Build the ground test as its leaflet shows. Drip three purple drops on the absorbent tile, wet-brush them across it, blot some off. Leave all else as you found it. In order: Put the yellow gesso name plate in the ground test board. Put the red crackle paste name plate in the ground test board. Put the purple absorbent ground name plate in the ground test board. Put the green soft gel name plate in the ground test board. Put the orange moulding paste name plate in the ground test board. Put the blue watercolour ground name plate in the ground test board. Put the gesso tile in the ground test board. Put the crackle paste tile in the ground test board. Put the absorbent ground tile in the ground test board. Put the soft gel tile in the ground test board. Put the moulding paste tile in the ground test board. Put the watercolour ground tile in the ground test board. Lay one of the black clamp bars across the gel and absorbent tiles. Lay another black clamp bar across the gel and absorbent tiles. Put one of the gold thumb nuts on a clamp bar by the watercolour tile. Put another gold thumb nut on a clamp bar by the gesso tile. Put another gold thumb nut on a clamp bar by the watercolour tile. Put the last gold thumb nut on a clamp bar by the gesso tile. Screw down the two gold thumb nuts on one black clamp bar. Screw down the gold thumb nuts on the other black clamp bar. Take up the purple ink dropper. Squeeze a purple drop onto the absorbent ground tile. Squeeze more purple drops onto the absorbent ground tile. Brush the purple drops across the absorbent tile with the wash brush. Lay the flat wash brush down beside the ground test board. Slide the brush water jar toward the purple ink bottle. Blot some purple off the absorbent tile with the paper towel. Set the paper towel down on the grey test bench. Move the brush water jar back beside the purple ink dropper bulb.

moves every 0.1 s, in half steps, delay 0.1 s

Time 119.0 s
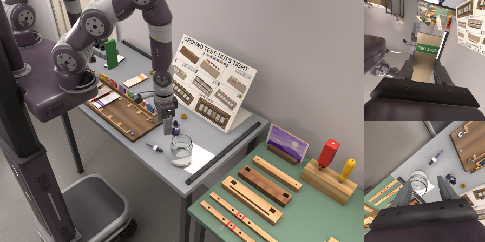C543 R492712469500600500465500594066e479586470 L433688555571500429571500571049e383622584

hold
hold
hold
R494498499
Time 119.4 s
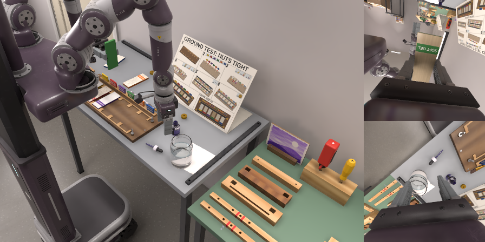C543 R492712469500600500465500594066e479586470 L433689555571500429571500571049e383622584

hold
hold
hold
L498500500502500500500
